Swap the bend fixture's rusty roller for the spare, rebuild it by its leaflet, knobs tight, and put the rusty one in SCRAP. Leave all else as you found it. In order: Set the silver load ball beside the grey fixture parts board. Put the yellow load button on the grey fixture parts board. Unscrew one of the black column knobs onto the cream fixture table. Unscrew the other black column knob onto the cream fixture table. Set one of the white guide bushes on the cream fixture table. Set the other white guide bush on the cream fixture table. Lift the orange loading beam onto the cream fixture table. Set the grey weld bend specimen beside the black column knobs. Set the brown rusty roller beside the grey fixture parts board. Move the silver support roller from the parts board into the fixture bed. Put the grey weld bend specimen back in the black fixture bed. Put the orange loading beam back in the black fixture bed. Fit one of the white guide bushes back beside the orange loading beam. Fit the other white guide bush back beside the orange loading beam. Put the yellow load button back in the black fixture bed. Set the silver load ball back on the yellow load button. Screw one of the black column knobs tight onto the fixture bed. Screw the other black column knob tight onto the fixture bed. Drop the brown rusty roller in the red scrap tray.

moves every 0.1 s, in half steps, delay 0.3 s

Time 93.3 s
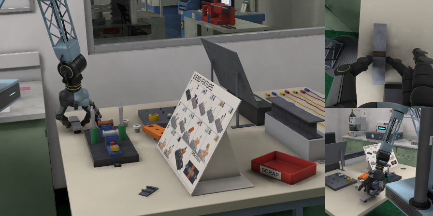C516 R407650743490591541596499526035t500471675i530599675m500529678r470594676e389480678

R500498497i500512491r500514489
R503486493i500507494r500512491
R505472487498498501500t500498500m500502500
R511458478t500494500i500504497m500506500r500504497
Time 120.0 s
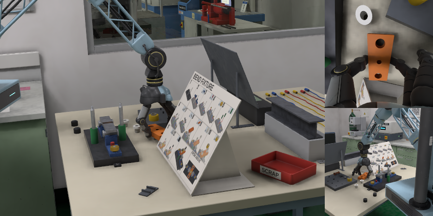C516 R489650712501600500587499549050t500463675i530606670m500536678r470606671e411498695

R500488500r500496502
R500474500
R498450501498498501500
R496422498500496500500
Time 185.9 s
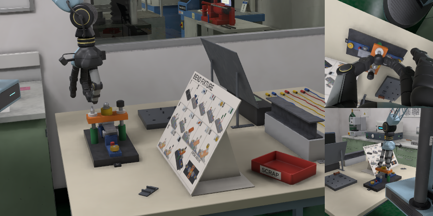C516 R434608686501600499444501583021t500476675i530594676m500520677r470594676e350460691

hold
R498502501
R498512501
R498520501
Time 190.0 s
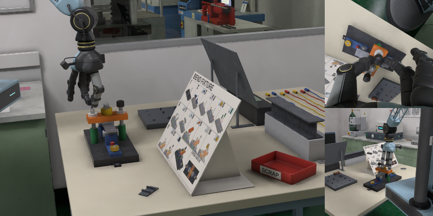C516 R434612686500600500438500578021t500476675i530594676m500520677r470594676e352461690

R500508500500556500500
R502508499500554500500
R499506498500536500500
hold
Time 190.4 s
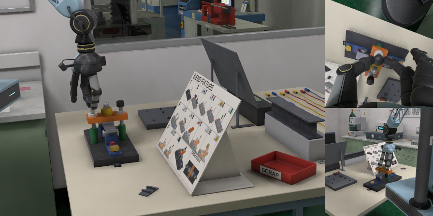C516 R434614686501600500455501589020t500476675i530594676m500520677r470594676e353461690

hold
hold
R498500497498522501500
R498502497498546501500
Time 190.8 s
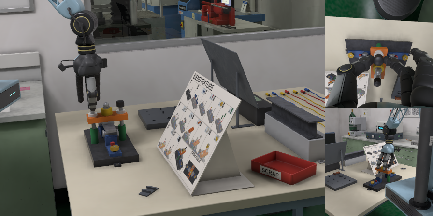C516 R434615686501600500475500597021t500476675i530594676m500520677r470594676e354461691

R498502497500558500500
R496504498500554500500
R496504498498534501500
R496504498498514501500
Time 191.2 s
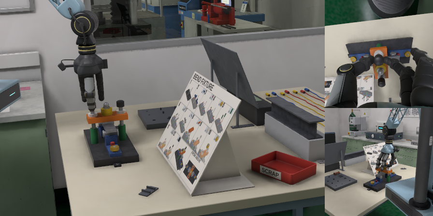C516 R434615686501600500496500600020t500477675i530594676m500520677r470594676e355461691

hold
hold
R496496498
R496492498
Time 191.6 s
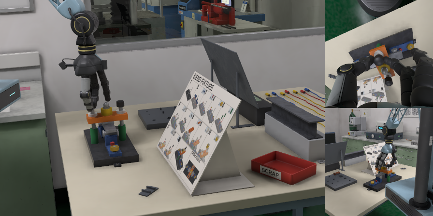C516 R434615686501600500516500599020t500477675i530594676m500521677r470594676e355461693

R496492498m500481493
hold
hold
Rt500506498m500490497
R499496498t500500499m500499500
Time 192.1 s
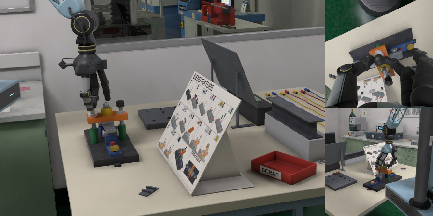C516 R434615686501600500516500599021t500477675i530594676m500521678r470594676e355461693

R499498498t500499500m500501500
R500498497500494500500
R518496490500466500500t500499500m500500499
R538492481498434501500i500502499m500500499r500502499
R537492494500430503500
R509496538501458502500
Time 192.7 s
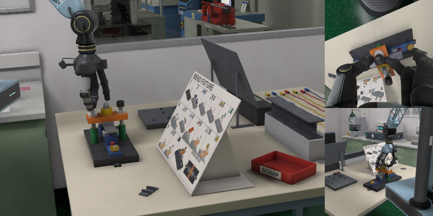C516 R434614686501600500513500599025t500475675i530594676m500524678r470594676e355461693

R479498561m500497499
R466498531i500512494m500500501r500512494
R458500493t500501500i500514492r500517491
R444502490t500506499i500513493r500514492
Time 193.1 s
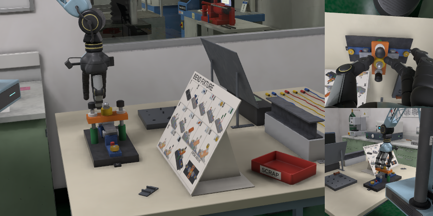C516 R439613689499600500475500597026t500475675i530596675m500524677r470596676e358462690

R450502491t500510498i500509495r500508495
R485502462t500513497
R517502441t500513497i500502499
R535502466t500506499i500502498r500502498
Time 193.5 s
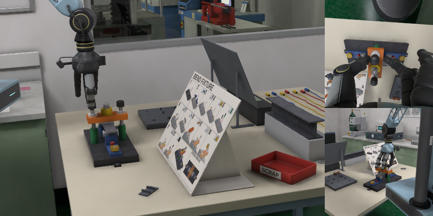C516 R431613689500600499474501597037t500464677i530609668m500524678r470611668e352460692

R541500503t500499500i500505496m500499499r500506496
R552500508t500497501m500492498
R541502510i500504497m500489497
R510500542499502498500m500488497
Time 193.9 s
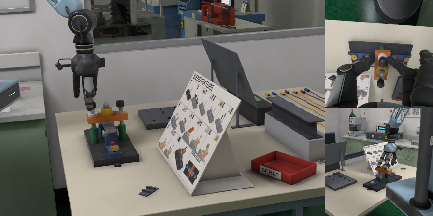C516 R433613682499600500474500597032t500477675i530613666m500533680r470613666e353461690

R482500561m500490497
R466500531t500499500i500503498m500499500r500502498
R459500494i500504497m500503501r500503497
R444502493
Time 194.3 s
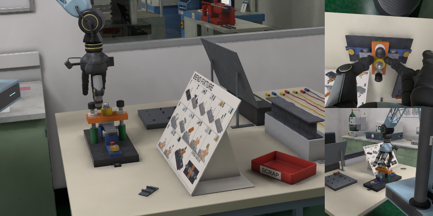C516 R439613689500600500475500597025t500474676i530618662m500523677r470619662e358462690

R451502493t500509498
R485502462t500512498
R519502440t500512497
R535500466t500505499i500501499r500501499
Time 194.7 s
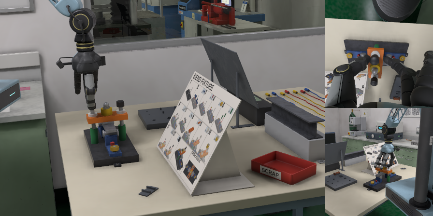C516 R431613689501600499475501597036t500464677i530621660m500524678r470621660e352460692

R541500503t500499500i500502499r500502499
R552500508m500491499
R541502510m500489498
R510500542m500488498
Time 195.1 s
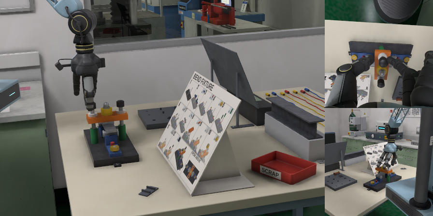C516 R433613682500600500475500597034t500476675i530622659m500533679r470622659e353461690

R480500563m500490497
R466500531m500499499
R459500494i500501499m500502500r500500499
R445502492t500506499m500504501
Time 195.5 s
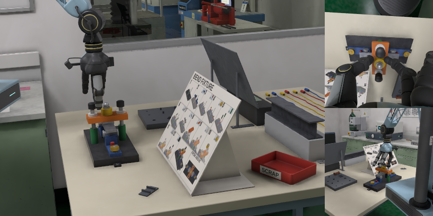C516 R439613689500600500475500597026t500474675i530623658m500523678r470624658e358462690

R451502493t500509499r500501499
R485502462t500512498
R517502441t500512497
R535502466t500505498
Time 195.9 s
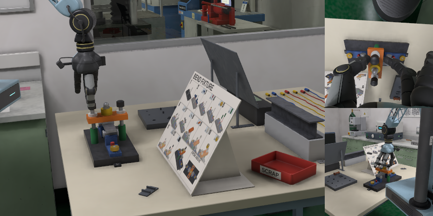C516 R431613689501600499475501597036t500464677i530624657m500524678r470623658e352460692

R541500503t500499500
R552500508m500492499
R541502510t500497501m500489498
R511500544m500488498
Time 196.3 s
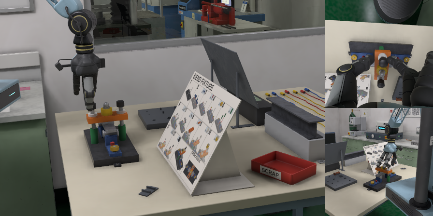C516 R433613682500600500475500597034t500476675i530624657m500533679r470624657e353461690

R480500563m500490498
R466500531m500499500
R458500493m500502501
R445502492t500506499m500503501
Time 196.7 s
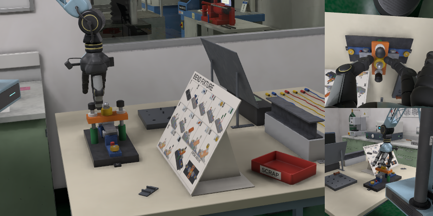C516 R439613689500600500475500597026t500473676i530624657m500523678r470624657e358462690

R453502492t500509498
R485502462t500512498m500502500
R517502441t500512497
R535500466t500505499
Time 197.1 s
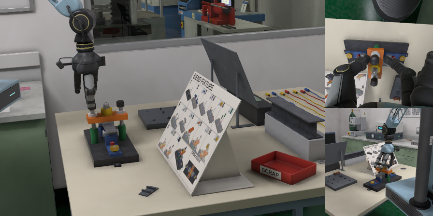C516 R431613689501600499475501597036t500464677i530624657m500524678r470624657e352460692

R533500509t500499500
R521500527m500492499
R504502524m500490498
R495498513m500492498
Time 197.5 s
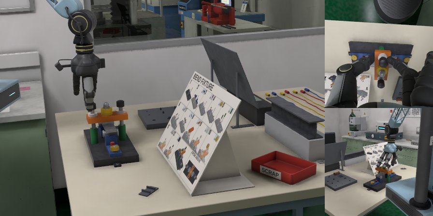C516 R433613682500600500475500597034t500476675i530624657m500533680r470624657e353461690

R497498507m500497499
Rm500501500
hold
R508500494
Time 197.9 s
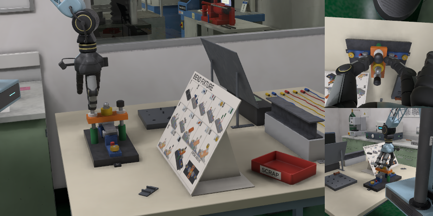C516 R434613686500600499475501597027t500473676i530624657m500523678r470624657e355461691

R531500481e524508496
R537500486m500501500
R515500531
R481500557
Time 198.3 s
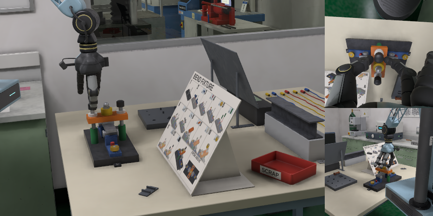C516 R436613686500600499475501597029t500473676i530624657m500525678r470624657e355461691

R464498533
R459500494
R444502490501500502500t500507499
R451502493t500510498
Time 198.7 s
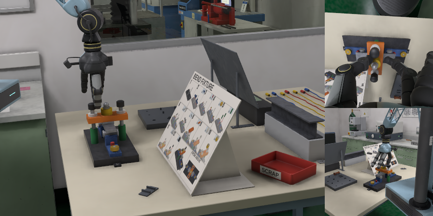C516 R438613691501600499475501597034t500468677i530624657m500526678r470624657e357462692

R485502462t500512497
R519502440t500512497
R535502466t500506499
R539500504t500499500
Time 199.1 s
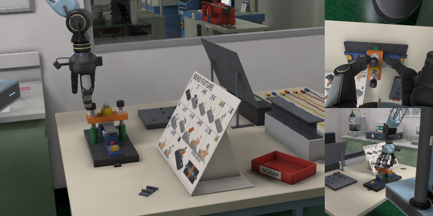C516 R429613688501600499474501597034t500468677i530624657m500526678r470624657e351460693

R552500508t500497501m500492499
R544502511m500489498
R511500544m500488498
R479500564m500490498
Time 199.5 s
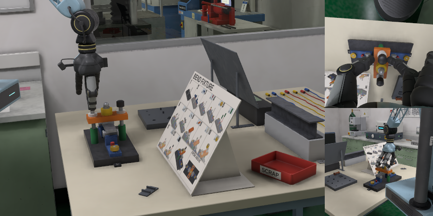C516 R436613684500600500474500597034t500475675i530624657m500533679r470624657e355461690

R464498533m500499500
R459500494m500502501
R445502492t500507499m500503501
R453502492t500510498
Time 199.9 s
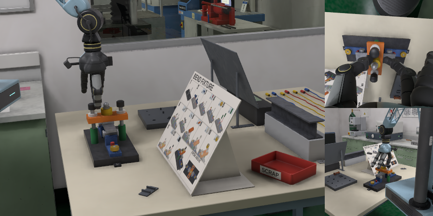C516 R438613691501600499474501597030t500468677i530624657m500522677r470624657e357462692

R485502462t500512497
R517502441t500512497m500501500
R535502466t500505499
R541500503t500499500
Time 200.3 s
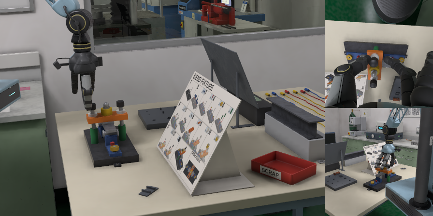C516 R429614688501600499474501597032t500468677i530624657m500524678r470624657e351460693

R552500508m500493499
R544502511t500497501m500490498
R511500544m500489498
R480500563m500490497
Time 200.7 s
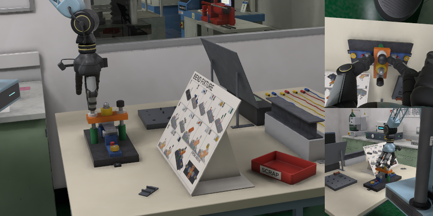C516 R436614684500600500474500597034t500475675i530624657m500533680r470624657e355461690

R466498531m500499499
R468500489m500502500
R475502471t500506498
R487504478501488502500t500507498
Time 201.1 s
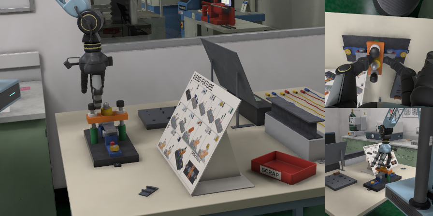C516 R438614691500600499475501597030t500468677i530624657m500522677r470624657e357462692

R501508487501454502500t500508498
R501512494500424500500t500503499
R502510499500436500500t500499500m500497501
R500506500500470500500
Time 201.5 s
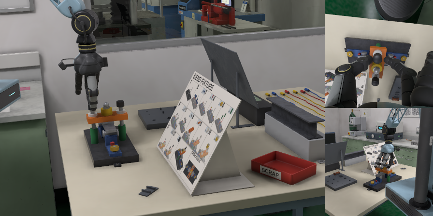C516 R434614687500600499467501594029t500472676i530624657m500524678r470624657e355461692

Rm500496500
Rm500494500
Rt500504499i500499501m500492497
R500500500t500516495i500495504m500475489r500495505
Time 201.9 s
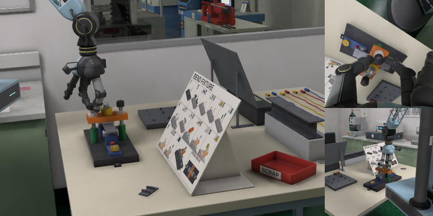C516 R434616686500600499436500577027t500472676i530624657m500522678r470624657e356462689

R500500500500520500500t500528488i500493506m500459477r500493506
R502500499500548500500t500533484i500493506m500451468r500493506
R502498499500566500500i500492506r500492506
R502498499499572498500t500533484i500492506m500451468r500492506
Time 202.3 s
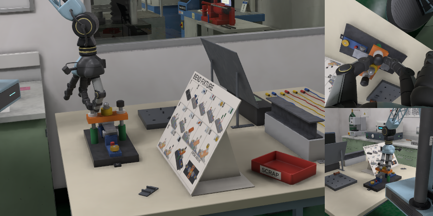C516 R434616686500600500437500578020t500475675i530622659m500519677r470622659e356462689

R500498500499572498500i500492506r500492506
R500496500500570500500i500492505r500492505
R500498500500552500500i500492505r500492505
hold
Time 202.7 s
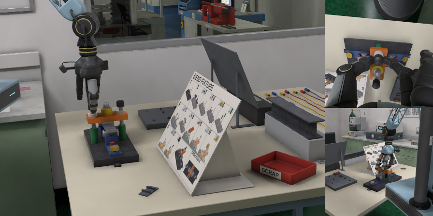C516 R434616686500600500478500598019t500476674i530613667m500518677r470613667e357462691

Ri500493504m500452469r500494503
hold
R493498500498502501500r500496502
R493498500498520501500i500497501r500495502
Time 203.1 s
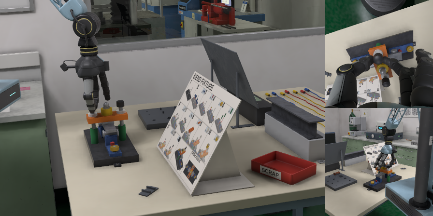C516 R435616686501600500507500600018t500476674i530605672m500518677r470605672e357462692

R493498500500546500500
R491498501500562500500i500498501r500496502
R490498502498566501500i500497501m500453470r500497501
R488498504500550503500
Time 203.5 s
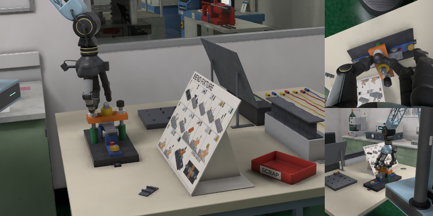C516 R436616686501600500517500599017t500477674i530599675m500517677r470598675e357462693

hold
R482498510
hold
Rt500528486i500499500m500459474
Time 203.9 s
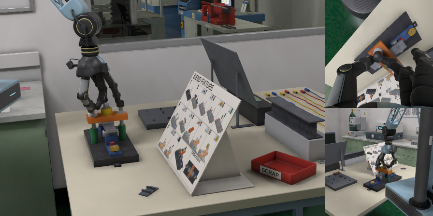C516 R437616685501600500553500585013t500478674i530595676m500514676r470594676e358462694

Rt500513495m500480491
Rt500499500i500501500m500499500
R484496511500500503500i500501500m500501500
R482496510
R486496508t500501499
R495496503t500501499m500498499
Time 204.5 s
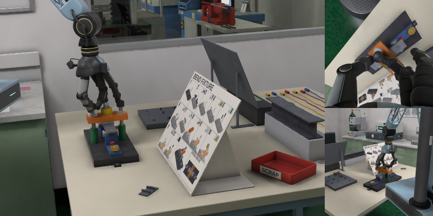C516 R437616685501600500553500585016t500476675i530595676m500515677r470594676e358462694

R498496501500492500500t500500499m500498498
R498496501500482500500t500501499
R497496500500466500500m500497498
R499498498501452502500
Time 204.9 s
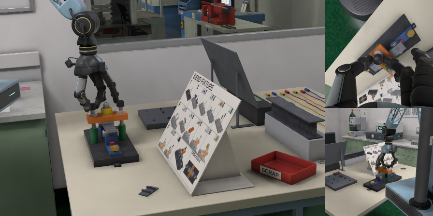C516 R435615686500600500554500584024t500473675i530596676m500520678r470594676e357461695

R500498500500444500500t500502498
R498498501500442500500m500496498
R498498501500440500500t500502499m500495498
R497498500500442500500t500498501i500508496m500500501r500508496
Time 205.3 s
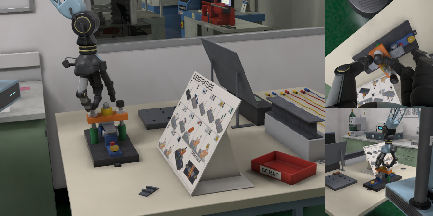C516 R435615686500600500533500594025t500472675i530596676m500520677r470594676e356461694

R500500500500452500500t500502501i500527483m500494499r500528483
R499500498500464500500t500508498i500520488m500485495r500521488
R499502498500454500500t500513496i500505497m500479491r500506497
R499504498500430500500t500508498i500492505m500485494r500492505
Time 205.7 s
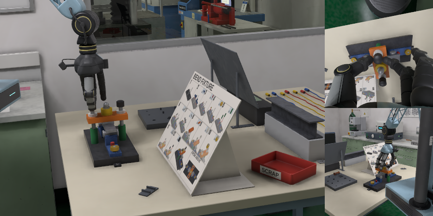C516 R435615687500600500491500600025t500472674i530597675m500521677r470596676e355461692

R499506498500422500500t500511497m500480492
R498506497501450502500t500522492i500493504m500465483r500494504
R498506497500480500500t500531486i500492504m500453471r500493504
Ri500492505m500452470r500492504
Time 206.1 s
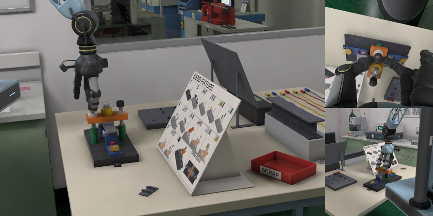C516 R435615687501600500455501589022t500474674i530612667m500519677r470612667e355461690

Rt500530485i500492504
Rt500531485i500493503r500494503
R497502495500508500500i500495502r500495503
R497502495500532500500t500530486
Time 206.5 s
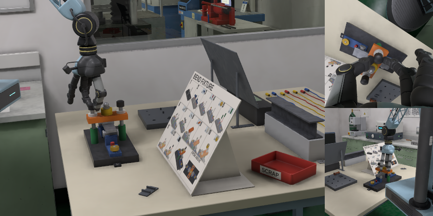C516 R435616687501600500436501577018t500476674i530602672m500518676r470603672e356462689

R497502495498556501500
R495502496498570501500e505500518
R495504496500574500500
R492502496500574500500
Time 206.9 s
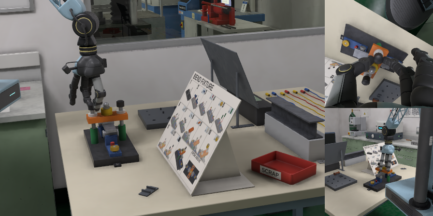C516 R435616687501600500443501582018t500476674i530596676m500518676r470596676e356462689

R490502497501568502500
R486502498501544502500
hold
hold
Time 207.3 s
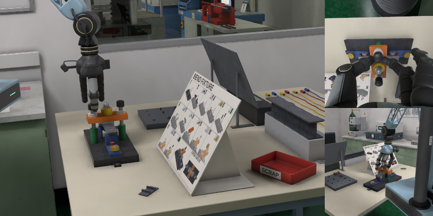C516 R436616687501600500488501599015t500477674i530595676m500515676r470596676e357462692

R480502499500510503500
R480502499500532503500
R480502499500556503500
R480500502500570503500
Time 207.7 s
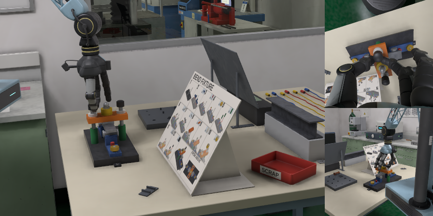C516 R437616686501600500505500600012t500478673i530595676m500514675r470595676e358462693

R475500503500568503500
R474498508500546503500i500499501m500461474r500499500
R474498511t500520491m500470482
Rt500506497i500499500m500489495
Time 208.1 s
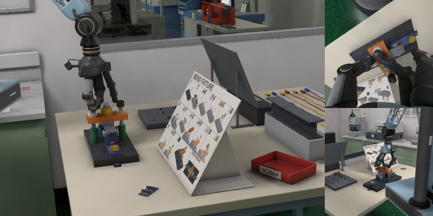C516 R438616685501600500536500593006t500480673i530595676m500510674r470595676e359462694

R473496514t500499500i500500499m500501500r500501500
Rt500498500i500501499
R475498513m500500499
Rt500501499m500498499
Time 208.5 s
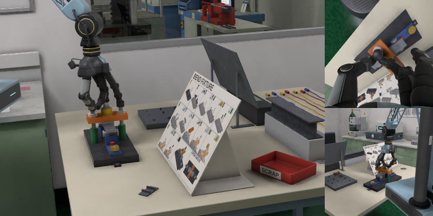C516 R438616685501600500552500585005t500481673i530595676m500509674r470594676e359462695

Rt500501499m500497498
R487500506500502500500t500496500i500510495m500503499r500510495
Rt500494500i500515492m500507500r500516491
Rt500492501i500521487m500510501r500521487
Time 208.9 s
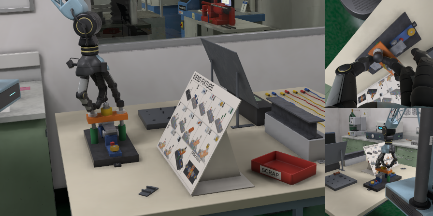C516 R436616686500600499553500585020t500474674i530595675m500518676r470596676e358462695

R500490500t500494501i500518488m500509501r500518487
R502472499t500498501i500514490m500505501
R505456504t500495501m500506501r500508493
R515450511500498500500t500492501i500505496m500508501
